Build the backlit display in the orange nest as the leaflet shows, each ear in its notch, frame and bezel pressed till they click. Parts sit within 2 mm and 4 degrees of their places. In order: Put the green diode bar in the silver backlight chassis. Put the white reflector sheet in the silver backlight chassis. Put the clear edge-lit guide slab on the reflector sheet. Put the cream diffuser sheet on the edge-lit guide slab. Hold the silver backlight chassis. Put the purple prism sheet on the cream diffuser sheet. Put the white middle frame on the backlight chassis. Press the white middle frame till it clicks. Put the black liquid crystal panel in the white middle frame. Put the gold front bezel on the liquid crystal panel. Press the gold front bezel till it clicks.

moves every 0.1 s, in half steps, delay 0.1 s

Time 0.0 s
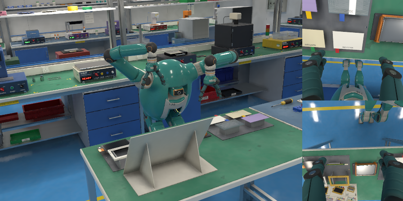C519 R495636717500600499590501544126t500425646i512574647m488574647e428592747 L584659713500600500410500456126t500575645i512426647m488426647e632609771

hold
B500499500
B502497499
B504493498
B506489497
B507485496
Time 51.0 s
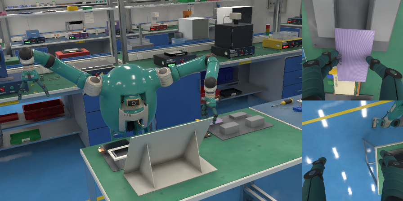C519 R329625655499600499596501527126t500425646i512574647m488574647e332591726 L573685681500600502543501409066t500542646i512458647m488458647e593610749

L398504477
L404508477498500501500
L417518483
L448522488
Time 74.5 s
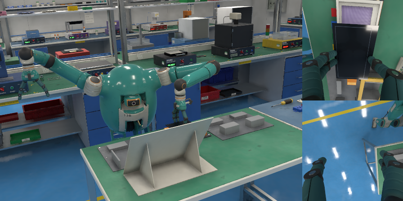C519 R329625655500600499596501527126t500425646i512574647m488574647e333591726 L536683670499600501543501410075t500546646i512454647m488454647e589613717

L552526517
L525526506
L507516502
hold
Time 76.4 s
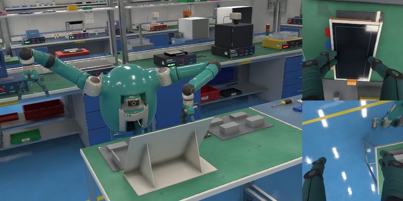C519 R329625655499600499596501527126t500425646i512574647m488574647e333591726 L545691673500600501543501410075t500546646i512454647m488454647e593615728

Lt500496500i500503500m500503500
Lt500501500i500499500m500499500
Lt500503500i500497500m500497500
Lt500504500
Lm500497500
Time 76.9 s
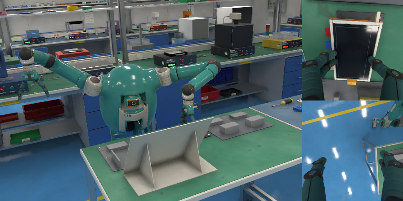C519 R329625655499600499596501527126t500425646i512574647m488574647e333591726 L545691673500600501543501410078t500548646i512453647m488453647e593615728

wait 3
L500498500t500503499
L500494500
L500490500t500501500
L500488500
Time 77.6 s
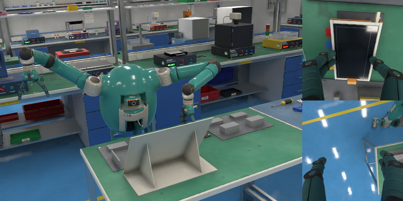C519 R329625655499600499596501527126t500425646i512574647m488574647e333591726 L545690673500600501543501410083t500551645i512452647m488451647e593615728

L500490500
Lt500499500
hold
hold
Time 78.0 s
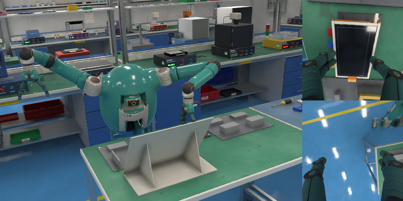C519 R329625655499600499596501527126t500425646i512574647m488574647e333591726 L545689673500600501543501410082t500550645i512452647m488451647e593614728

hold
L496486495t500508500i500491500m500492500
L487470487t500517500i500483500m500483500e493484485
L467464465t500522500i500480501m500477500e487488456
L445470442i500483500m500483500e479498423
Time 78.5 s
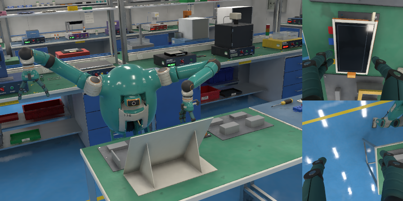C519 R329625655499600499596501527126t500425646i512574647m488574647e333591726 L543685671500600501543501410103t500561646i512441647m488440647e592613727

L430480428t500510500e467508399
L426488421e455506395
L423494420t500501500
L423498420
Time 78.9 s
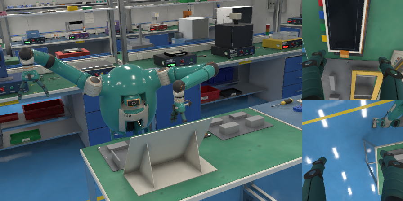C519 R329625655499600499596501527126t500425646i512574647m488574647e333592726 L529681656500600502543502410126t500575646i512427647m488427647e585614707

L422500418
L423500420
L426502423
L432504430
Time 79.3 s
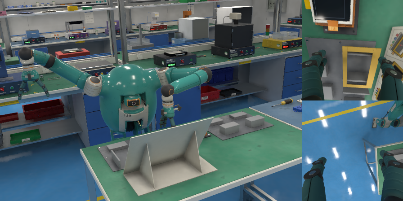C519 R329625655499600499596501527126t500425646i512574647m488574647e333592726 L512680638500600502543502410126t500574646i512427647m488427647e571616687

L451508449
L470512468
L487510485
hold
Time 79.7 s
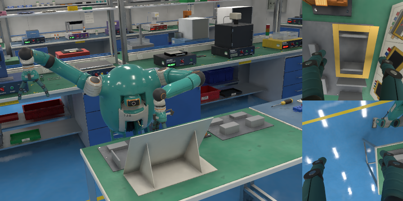C519 R329625655499600499596501527126t500425646i512574647m488574647e333592726 L503682628500600502543502410126t500574646i512427647m488427647e559618677

L500500500
hold
hold
L502510499e503498503
L506520500
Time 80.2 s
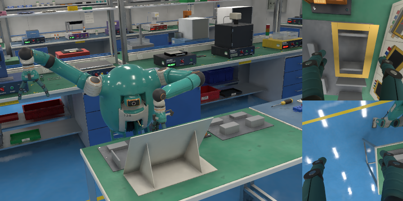C519 R329625655499600499596501527126t500425646i512574647m488574647e333591726 L503683628500600501543501410126t500574646i512427647m488427647e559619677

L506528500
L502534499
L499526498
L500516500
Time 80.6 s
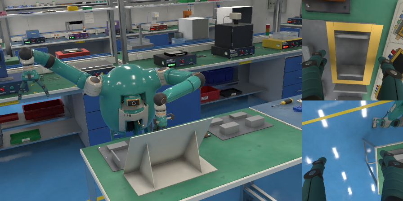C519 R329625655499600499596501527126t500425646i512574647m488574647e333591726 L504689628500600501543501410126t500574646i512427647m488427647e559621677

hold
hold
L500500500
Lt500492500i500508500m500508500
Lt500488500i500511500m500511500
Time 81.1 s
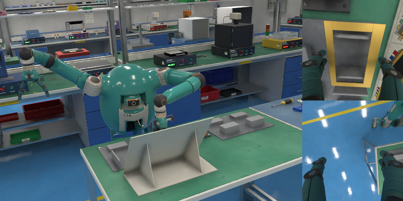C519 R329625655499600499596501527126t500425646i512574647m488574647e333591726 L504690628500600501543501410126t500574646i512427647m488427647e559622676

Li500511499m500510499
Lt500500501i500499500m500499500
Lt500496503i500501502m500501502
Lt500492503i500503503m500504503
